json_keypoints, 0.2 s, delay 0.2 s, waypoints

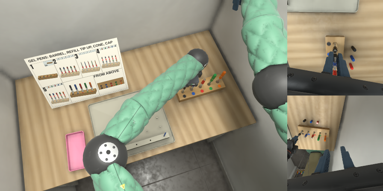R 993 -385 413, -30 -8 -95, 28 -96 -1, 30. L 854 -135 151, 0 0 -100, 95 -31 0, 11. Base. Camera 534 220 1068, 34 -14 -93, -38 -92 0
{"right": {"points": [1029.0, -375.3, 527.4, 986.4, -361.2, 413.4, 1000.3, -408.8, 413.1]}, "left": {"points": [853.8, -134.4, 270.7, 868.8, -139.4, 150.7, 839.6, -129.9, 150.6]}, "base": [0.0, 0.0, 0.000]}

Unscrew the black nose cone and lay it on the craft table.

{"right": {"points": [1029.3, -375.1, 527.2, 986.8, -361.1, 413.2, 1000.6, -408.7, 413.0]}, "left": {"points": [827.3, -130.9, 298.6, 837.3, -134.3, 178.7, 818.1, -128.1, 178.6]}, "base": [0.0, -0.6, 0.000]}
